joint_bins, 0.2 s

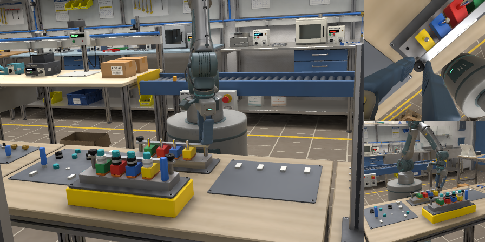R joints -10 18 121 -3 49 -101, 428 55 84, -15 -7 -99, -91 -38 17, 24. Torso joints 115. Base. Camera 1765 273 496, -95 -20 -25, -19 98 -6

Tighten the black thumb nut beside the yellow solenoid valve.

134 127 129 147 127 196 37 128 128 128 128
